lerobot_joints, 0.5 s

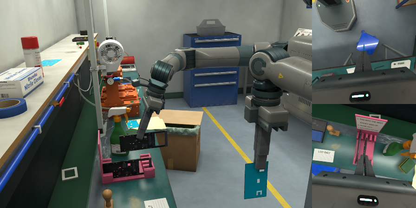R joints 88 20 -87 90 68 -84 66, 731 -49 162, 36 1 -93, 7 -100 2, 5. L joints 95 66 -78 130 102 -102 -116, 444 339 238, 0 1 -100, 1 100 1, 0. Torso joints 630. Base. Camera 773 936 632, -10 -94 -33, -99 12 -3
{"right_j1.pos": 88.1, "right_j2.pos": 20.1, "right_j3.pos": -86.7, "right_j4.pos": 89.5, "right_j5.pos": 68.2, "right_j6.pos": -84.4, "right_j7.pos": 65.7, "right_grip.pos": 4, "left_j1.pos": 94.6, "left_j2.pos": 66.3, "left_j3.pos": -77.8, "left_j4.pos": 129.8, "left_j5.pos": 101.6, "left_j6.pos": -101.7, "left_j7.pos": -115.7, "left_grip.pos": 0, "t1.pos": 630.0, "forward.pos": 0.0, "left.pos": 0.0, "turn_left.pos": 0.0}

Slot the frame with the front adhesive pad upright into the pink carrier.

{"right_j1.pos": 87.7, "right_j2.pos": 18.9, "right_j3.pos": -86.4, "right_j4.pos": 85.4, "right_j5.pos": 67.8, "right_j6.pos": -82.7, "right_j7.pos": 62.5, "right_grip.pos": 0, "left_j1.pos": 94.6, "left_j2.pos": 66.3, "left_j3.pos": -77.8, "left_j4.pos": 129.8, "left_j5.pos": 101.6, "left_j6.pos": -101.7, "left_j7.pos": -115.7, "left_grip.pos": 1, "t1.pos": 630.0, "forward.pos": 0.0, "left.pos": -0.1, "turn_left.pos": 0.0}
